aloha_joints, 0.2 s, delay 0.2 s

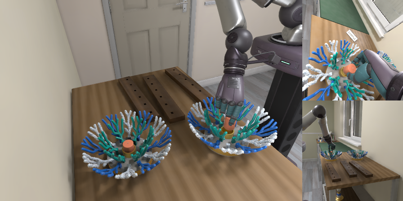R joints 41 61 64 126 64 -23 -125, 432 167 102, 0 0 -100, 64 77 0, 17, tips 15 25 124, 15 68 125, 7 45 63, -10 43 56, -22 42 50. Torso joints 734. Base. Camera 810 531 508, -25 -78 -57, -94 34 -6
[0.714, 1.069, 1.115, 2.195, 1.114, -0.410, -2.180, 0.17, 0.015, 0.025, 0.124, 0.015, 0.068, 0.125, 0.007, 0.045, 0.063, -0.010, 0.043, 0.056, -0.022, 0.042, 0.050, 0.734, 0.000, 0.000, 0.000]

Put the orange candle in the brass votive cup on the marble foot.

[0.717, 1.076, 1.110, 2.192, 1.106, -0.408, -2.183, 0.01, 0.016, 0.040, 0.121, 0.017, 0.053, 0.121, 0.007, 0.044, 0.063, -0.010, 0.042, 0.056, -0.021, 0.041, 0.051, 0.733, 0.000, 0.000, 0.000]
